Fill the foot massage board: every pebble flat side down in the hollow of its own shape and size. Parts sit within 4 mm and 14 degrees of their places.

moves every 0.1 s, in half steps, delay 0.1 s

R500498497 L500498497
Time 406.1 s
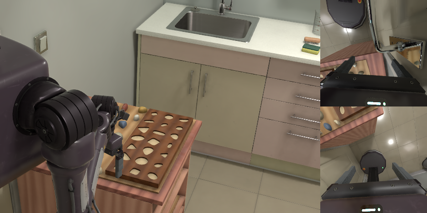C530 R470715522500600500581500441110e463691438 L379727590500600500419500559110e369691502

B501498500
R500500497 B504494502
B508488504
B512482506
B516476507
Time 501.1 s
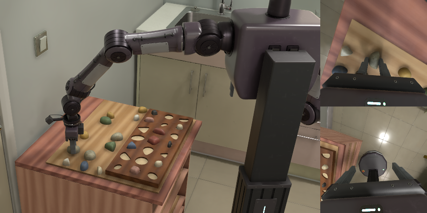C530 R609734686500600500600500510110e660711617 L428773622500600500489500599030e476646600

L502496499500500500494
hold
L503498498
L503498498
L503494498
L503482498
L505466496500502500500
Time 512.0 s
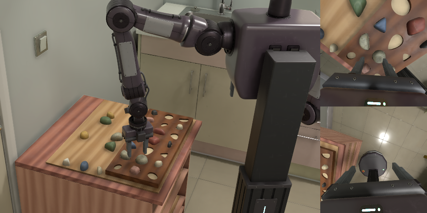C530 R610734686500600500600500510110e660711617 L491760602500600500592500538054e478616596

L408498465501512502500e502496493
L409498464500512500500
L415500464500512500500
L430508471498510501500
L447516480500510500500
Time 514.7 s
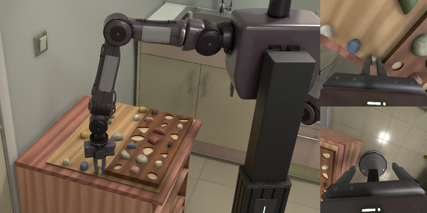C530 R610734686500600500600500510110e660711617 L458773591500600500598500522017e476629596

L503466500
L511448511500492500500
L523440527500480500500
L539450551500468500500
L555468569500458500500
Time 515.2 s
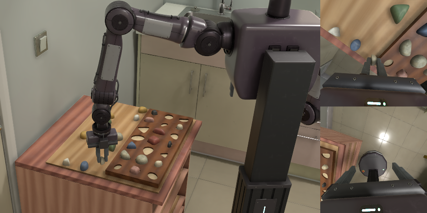C530 R609734686500600500600500510110e660711617 L461762595500600500595500532017e477619596

L561484579500450500500
L561494579500448500500
L564500580500446500500
L564500580500446500500
L562498581500448500500
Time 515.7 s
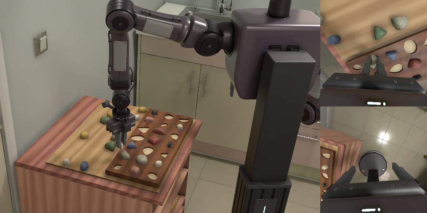C530 R609734686500600500600500510110e660711618 L478759617500600500569500572017e478616594

L563498583500448500500
L562498581500446500500
L562498581500446500500
L564498580500446500500
L564498580500446500500
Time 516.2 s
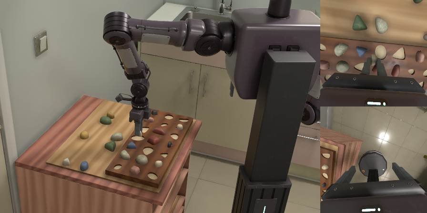C530 R610734686500600500600500510110e660711617 L495759639500600500526500597017e476629596

L562498581500446500500
L562498581500446500500
L564498580500446500500
L562500578500448500500e518576559
L555502569500452500500
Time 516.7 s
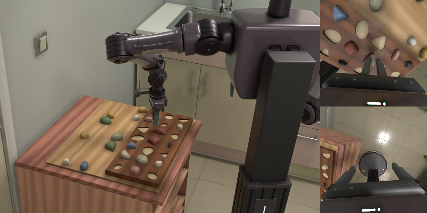C530 R609734686500600500600500510110e660711617 L514759664500600500471500596017e478654610

L543504556501456502500
L528510534501468502500
L517512515500480500500
L506508505502490499500
L503502500502496499500
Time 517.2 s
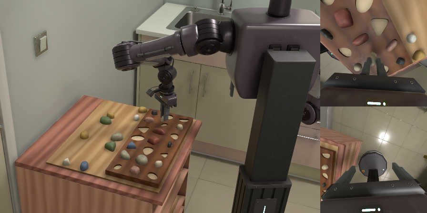C530 R610734686500600500600500510110e661710617 L521762673500600500447500585017e481663617

hold
hold
L503512498
L503522498
L503524498
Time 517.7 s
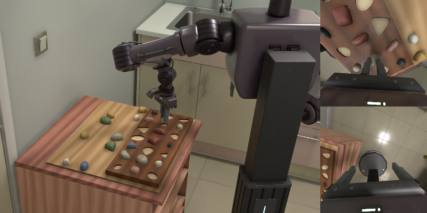C530 R610734686500600500600500510110e661710617 L521764673500600500446500584017e482664617

L502520499
L502514499
L502510499500500500510
L502504499500500500507
hold
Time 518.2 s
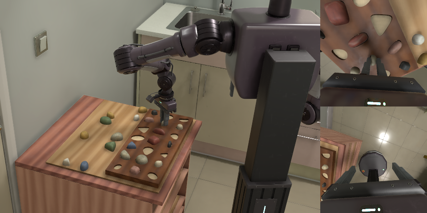C530 R609734686500600500600500510110e661710617 L521769673500600500446500584017e483666618

hold
hold
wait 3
L500482497
L496466498500502500500
L468462502500514500500
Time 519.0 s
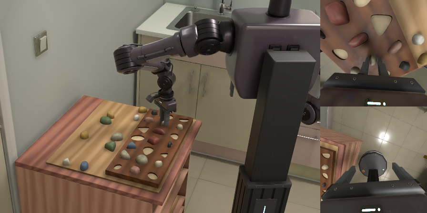C530 R609734686500600500600500510110e661710617 L521766673500600500447500585024e482664617

L439470506500528500521
L412484507501534502500
L398494508500536500500
L392498510500536500500
L391498513501536502500
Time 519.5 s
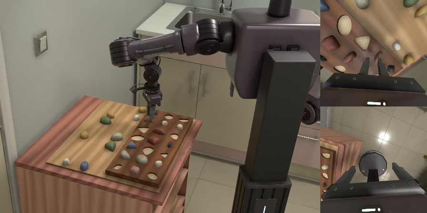C530 R609734686500600500600500510110e661710617 L502761675500600500469500595024e479657614

L392498510501536502500
L392498510500536500500
L394498510500536500500
L396498509501536502500
L408502508500536503500
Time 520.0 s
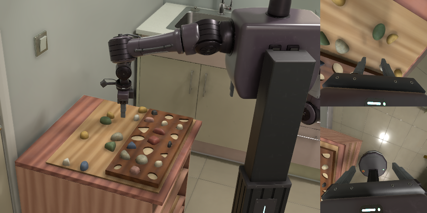C530 R609734686500600500600500510110e661710617 L469761679501600500505500600045e479656616

L428508505500536503500
L457514503501532502500
L478516501501526502500
L496510501501514502500
L500502497
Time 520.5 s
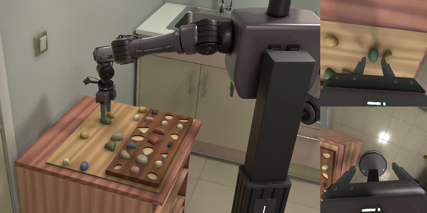C530 R609734686500600500600500510110e661710617 L454765681500600500533500594045e481659622

hold
L503498498500500500500
hold
hold
L503510498
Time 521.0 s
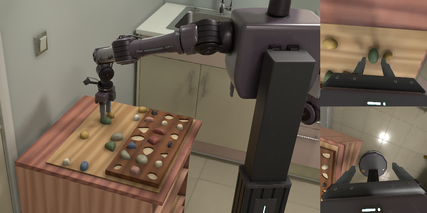C530 R609734686500600500600500510110e661710617 L454765681500600500534500594045e481659622

L503524498
L503528498
L502522499
L503516498
L503510498500500500487
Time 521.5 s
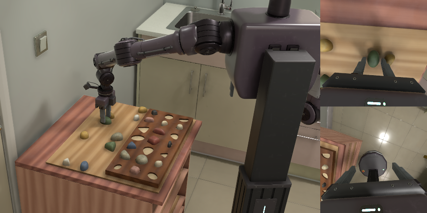C530 R609734686500600500600500510110e661710617 L454771681500600500534500594045e483662624

hold
L502500499
hold
hold
hold
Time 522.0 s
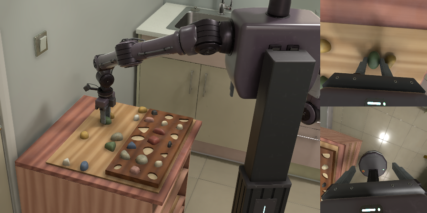C530 R609734686500600500600500510110e661710617 L454773681500600500534500594037e484663625

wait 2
L503482498
L504466495
L513450487501496502500
L526440478500494500500
L542448460500490500500
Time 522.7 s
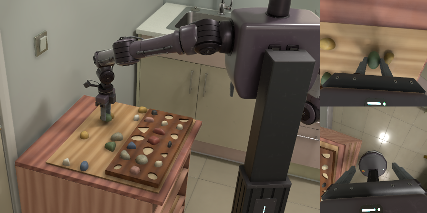C530 R609734686500600499600500510110e661710617 L456765680499600500532500595037e479657618

L560464444500484500500
L569482435500482500500
L571492435500482497500
L573498434500482497500
L571498435500482500500
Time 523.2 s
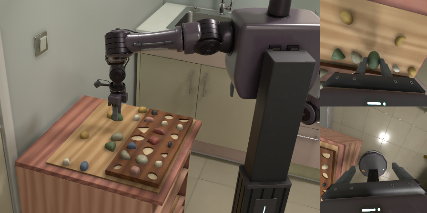C530 R610734685500600500600500510110e661710617 L470759665500600500519500598037e476646605

L571498435500484500500
L570498436500484500500
L562502443500484500500
L549504455500486500500
L531510471499488498500
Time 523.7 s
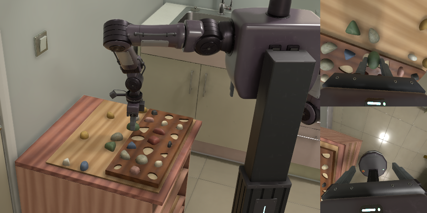C530 R610734686500600500600500510110e660710617 L488759648499600500503500600037e475635599

L516514485499492498500
L508510491
hold
L502496499
hold
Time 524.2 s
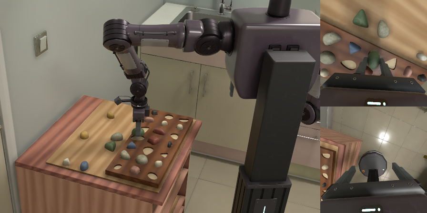C530 R609734686500600500600500510110e660710617 L493762644500600500497500600037e475635598

hold
hold
L502510499
L502522499500498500500
L502524499
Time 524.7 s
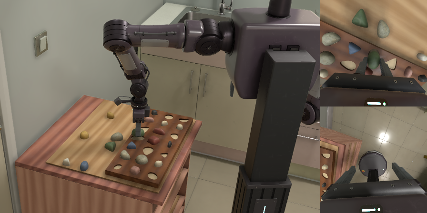C530 R610734686500600500600500510110e660710617 L493764644500600500497500600037e475636599

L502520499
L500514497501500502500
L503510498501500502510
L503504498500500500508
hold
